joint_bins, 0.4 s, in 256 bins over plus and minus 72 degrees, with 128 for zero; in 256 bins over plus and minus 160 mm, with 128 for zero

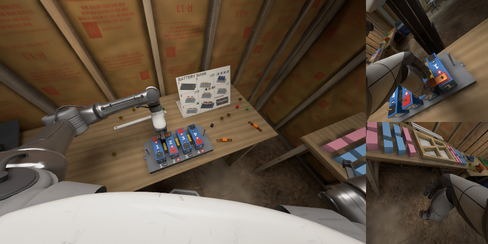R joints -43 52 11 139 22 -104 125, 206 -583 179, 8 9 -99, -30 -95 -11, 44, tips 14 21 134, 26 81 136, 7 81 135, -11 43 71. L joints 43 46 -55 108 98 -93 -90, 462 171 141, 1 0 -100, 90 43 1, 29, tips 15 -28 135, 26 -73 135, 7 -73 136, -11 -43 71. Torso joints 924. Base. Head 5 55. Camera 124 5 762, 57 5 -82, 9 -100 0

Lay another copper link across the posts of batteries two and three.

152 137 106 118 125 131 121 80 129 136 126 128 122 127 128 122 127 128 128 127 120 144 139 134 134 138 141 71 128 128 128 128 128 128 127 129 127 128 128 128 127 128 128 128 128 128
